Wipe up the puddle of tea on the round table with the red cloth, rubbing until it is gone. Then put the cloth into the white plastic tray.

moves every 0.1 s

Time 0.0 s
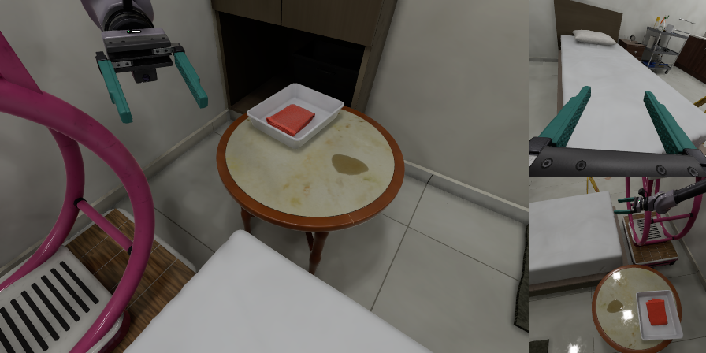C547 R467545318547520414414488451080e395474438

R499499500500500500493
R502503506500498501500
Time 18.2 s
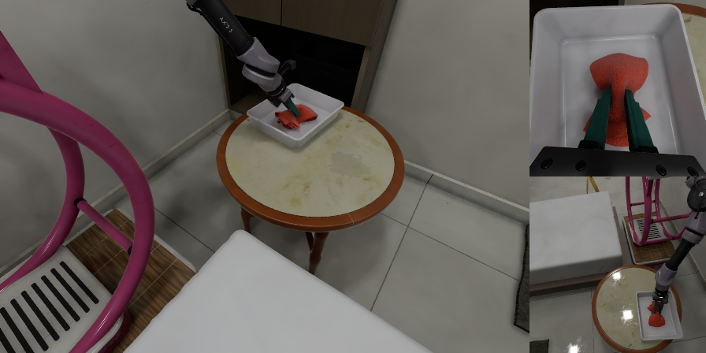C547 R521639452545582535561500421020e435508417

R499509499500499500500
hold
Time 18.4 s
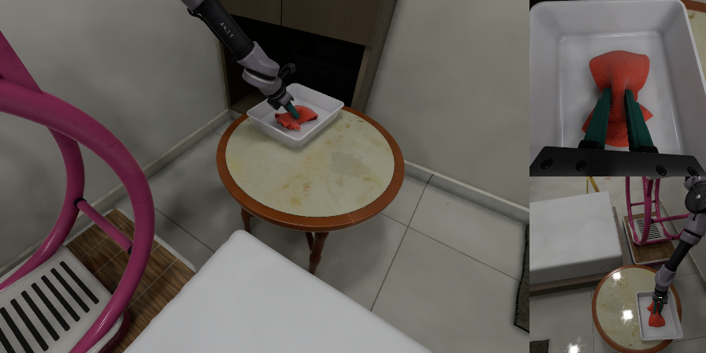C547 R521641452545582535561500421020e435511416

hold
hold
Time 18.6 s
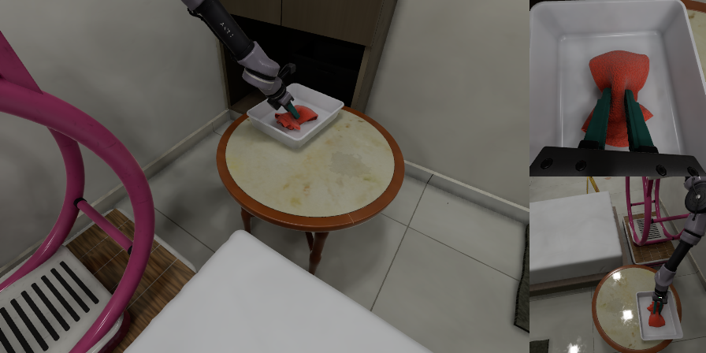C547 R521641452545582535561500421020e436511416

R500499500500499500540
R500499500500499500540
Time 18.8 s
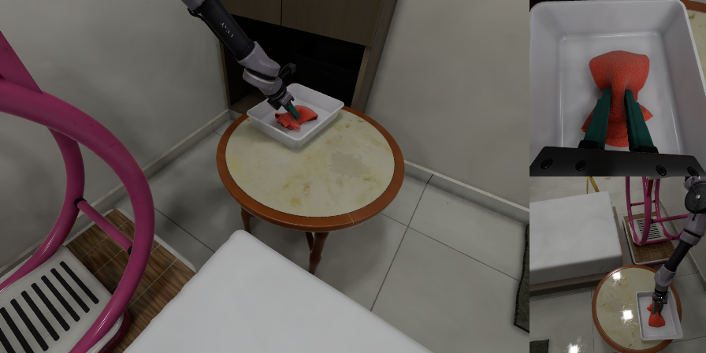C547 R521641452545582535562501421020e436511416

R499499500500500499540
R499499500500500499540
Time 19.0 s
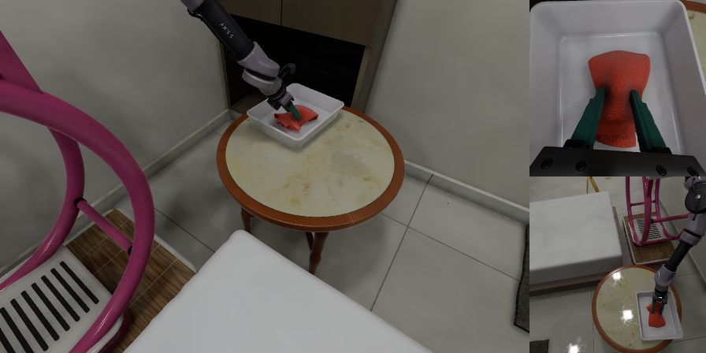C547 R521641452545582535562500421052e435511416

R499499500500500500540
R500498500500500500521
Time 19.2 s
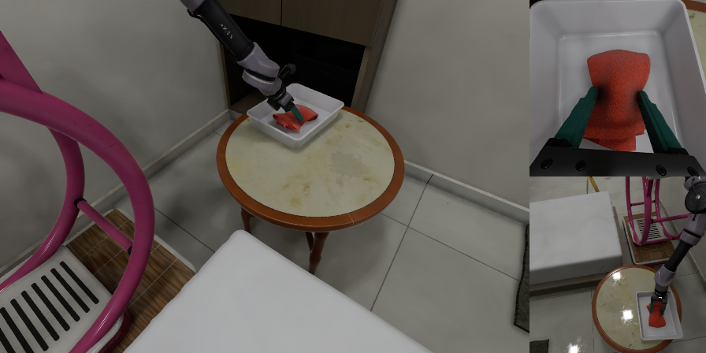C547 R521641452545582535561500421060e435511416

hold
hold
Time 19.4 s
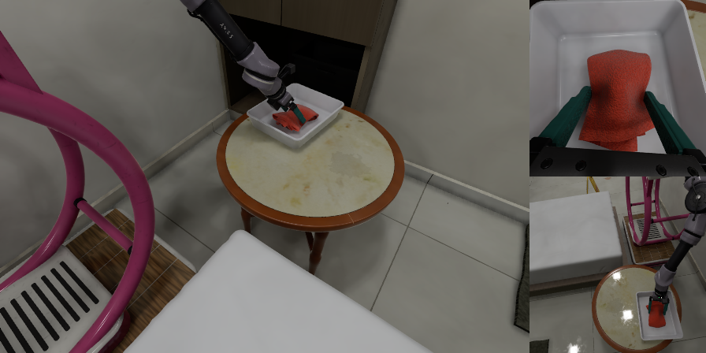C547 R521641452545582535562500421080e435511416

hold
hold
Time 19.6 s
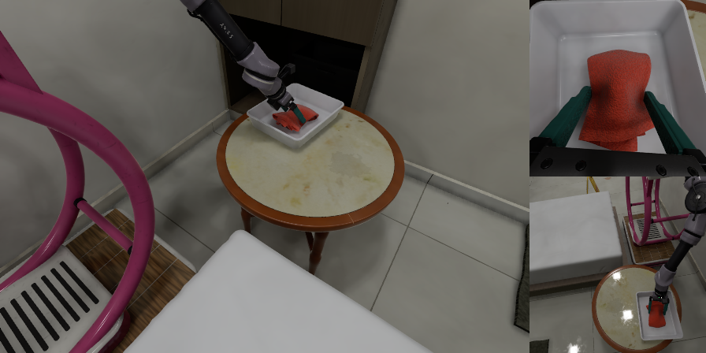C547 R521641452545582535562500421080e435511416

R499493499
R497484497
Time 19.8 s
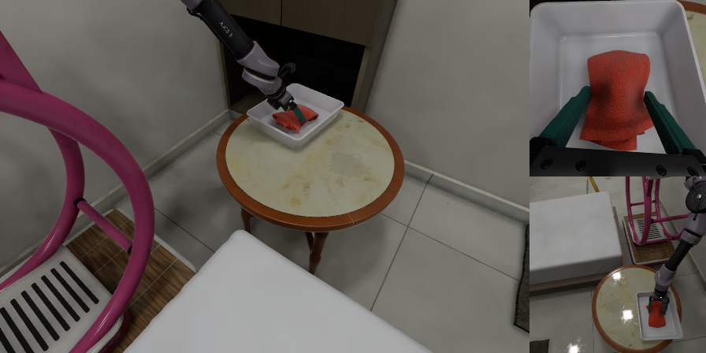C547 R521639452545582536562500421080e435510416

R494473495e494472515
R492464493e492463519
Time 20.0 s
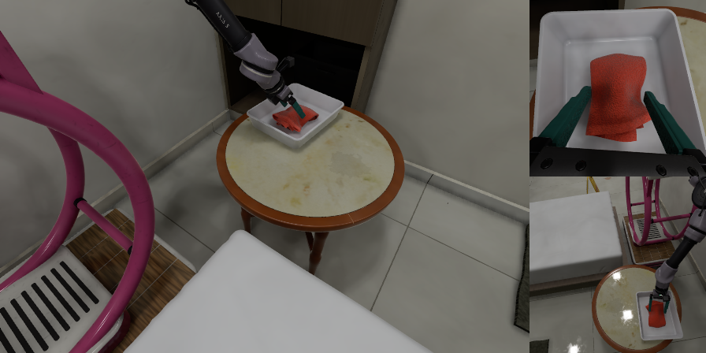C547 R520635451545582536562500421080e433505420

R490457491
R487454488
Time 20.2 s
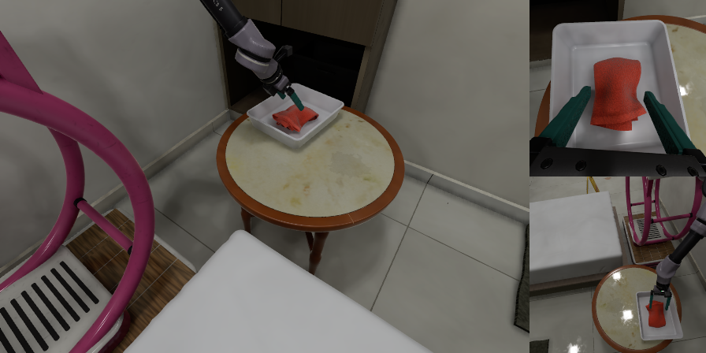C547 R518624449545582536562500421080e431496424

R485453486
R484454485
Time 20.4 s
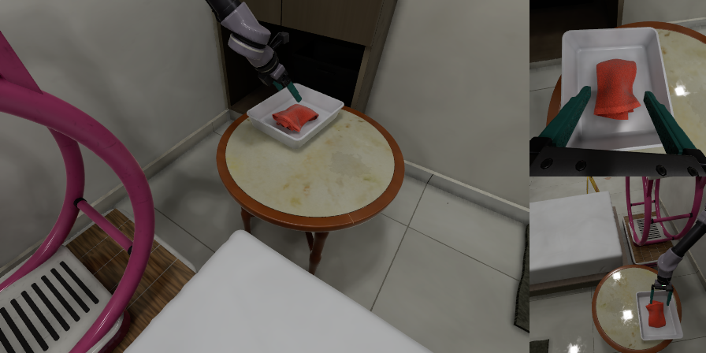C547 R514614446545582536562500421080e427487428

R485461487
R489471490
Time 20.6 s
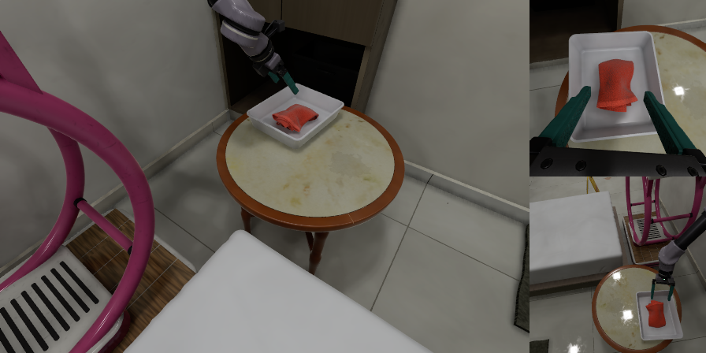C547 R511606443545582536562500421080e424479431

R493482494
R497492497
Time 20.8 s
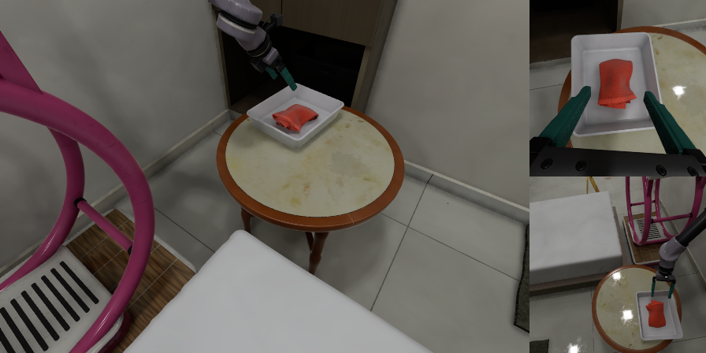C547 R510603442545582535562500421080e423475431

hold
hold
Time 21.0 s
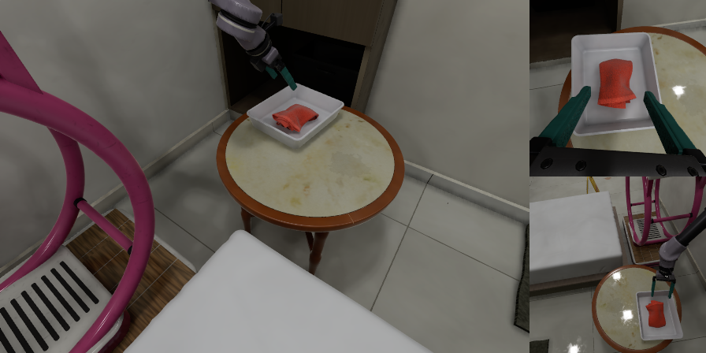C547 R510603442545582535562500421080e423474431

hold
hold
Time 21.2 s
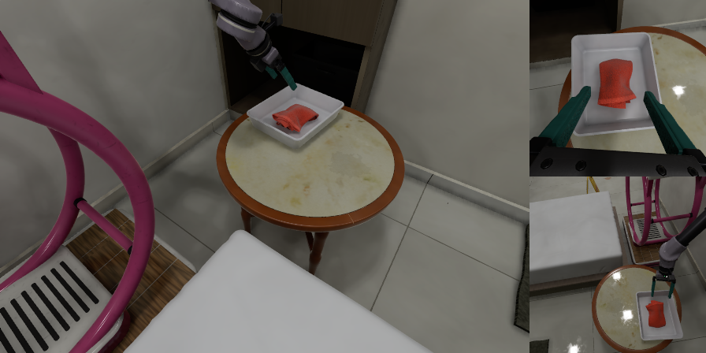C547 R510603442545582535562500421080e423474431

hold
hold
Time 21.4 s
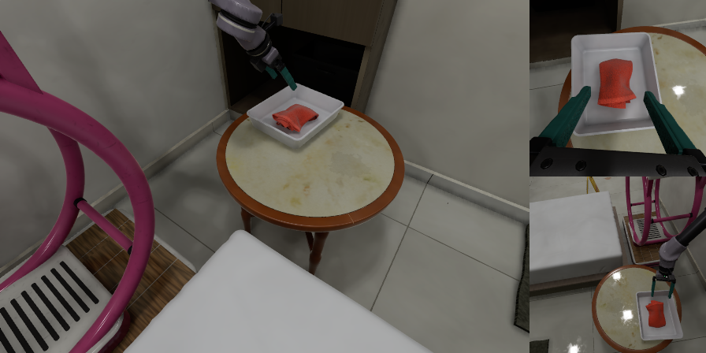C547 R510603442545582535562500421080e423474431

hold
hold
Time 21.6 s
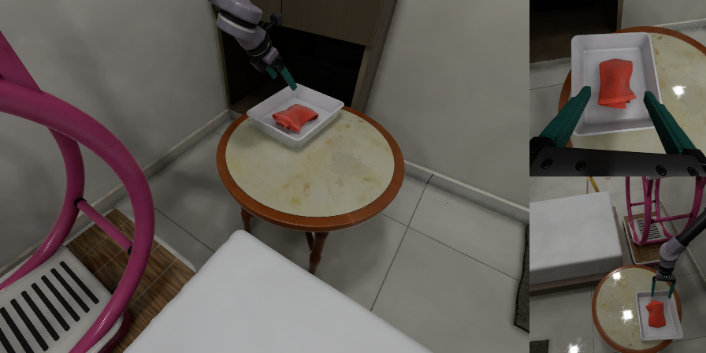C547 R510603442545582535562500421080e423474431

hold
hold
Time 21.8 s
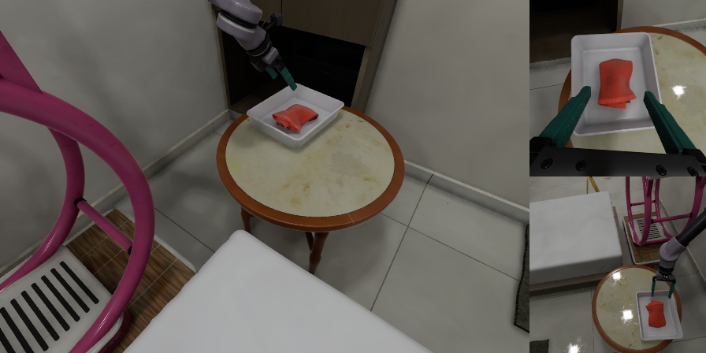C547 R510603442545582535562500421080e423474431

hold
hold
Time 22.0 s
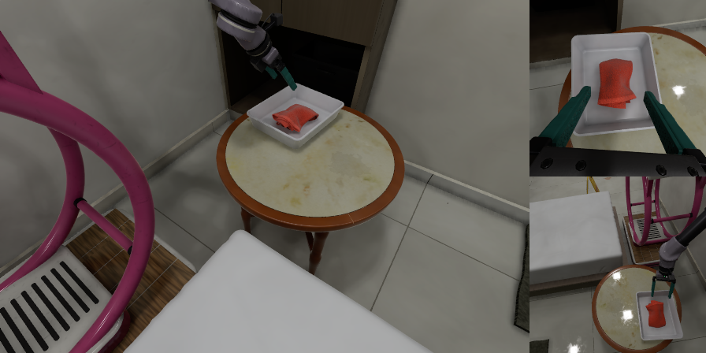C547 R510603442545582535562500421080e423474431

hold
hold
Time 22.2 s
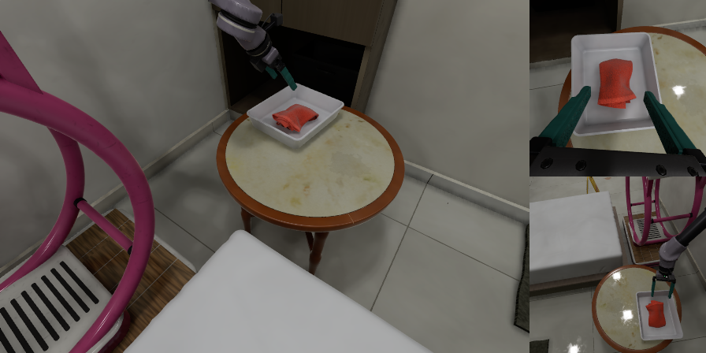C547 R510603442545582535562500421080e423474431

hold
hold
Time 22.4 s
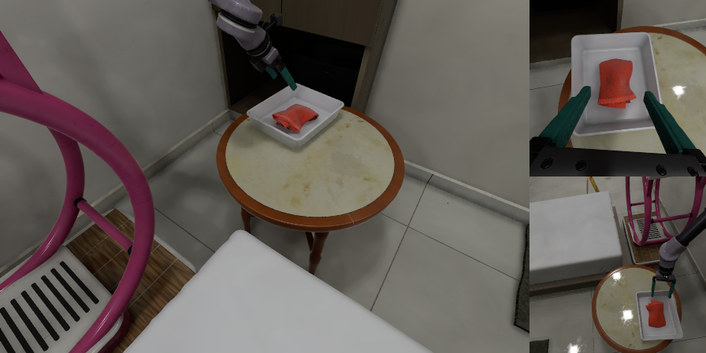C547 R510603442545582535562500421080e423474431

done
